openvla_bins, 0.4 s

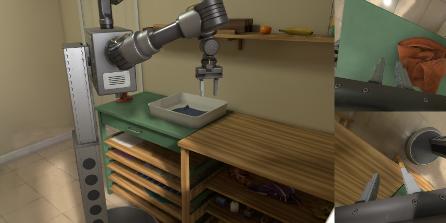R 186 -81 1309, 4 94 34, -99 8 -10, 48. L -384 -118 2281, -6 98 19, 53 -13 84, 24. Base. Camera 704, -4 -94 -34

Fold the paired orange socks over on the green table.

128 128 128 128 128 128 112 128 124 127 129 132 128 28 128 128 128
